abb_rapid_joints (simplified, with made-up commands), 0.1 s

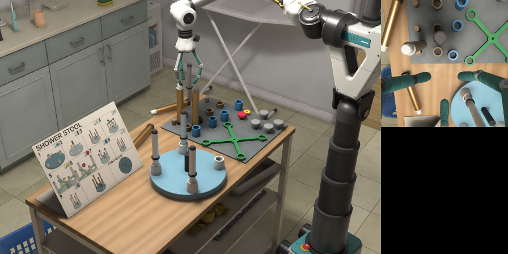R joints 57 108 -74 91 -78 74 92, 296 -640 283, 2 4 -100, 34 94 5, 52, tips 0 -33 199, 28 16 200, -28 16 200. Torso joints 541. Base. Camera 1700 923 1383, -57 -62 -54, -74 67 0
MoveAbsJ [57.0,108.0,-74.1,91.1,-77.8,73.8,92.2], v10, fine, tool0;
g_MoveTo 52.3;
Set_thumb [0.0,-32.9,199.4];
Set_index [28.4,16.2,199.7];
Set_middle [-27.7,16.1,199.6];
Set_torso [540.7];
Set_base [0.0,0.0,0.0];

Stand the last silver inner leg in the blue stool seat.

MoveAbsJ [58.6,112.6,-80.1,87.0,-74.5,71.4,82.3], v400, fine, tool0;
Set_thumb [0.0,-32.8,199.3];
Set_index [28.7,16.3,199.7];
Set_middle [-27.8,16.8,199.6];
